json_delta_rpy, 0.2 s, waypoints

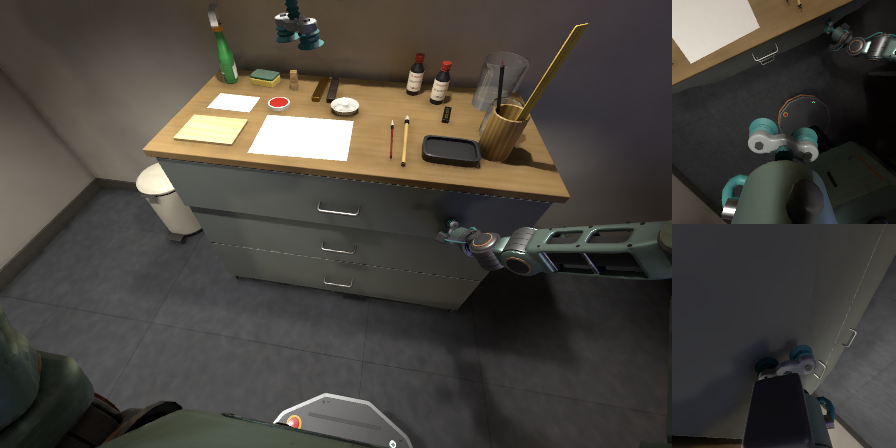R 681 -231 57, 76 23 -61, -59 -17 -79, 40. L 522 127 582, 2 -12 -99, -61 -79 8, 40. Camera 125 13 718, 62 10 -78, 17 -99 0

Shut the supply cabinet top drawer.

{"right": {"position": {"x": 3.1, "y": -0.1, "z": -0.2}, "rotation": {"roll": 0.0, "pitch": 0.1, "yaw": 0.0}}, "left": {"position": {"x": 0.1, "y": 0.1, "z": 0.1}, "rotation": {"roll": -0.1, "pitch": 0.0, "yaw": 0.0}}}
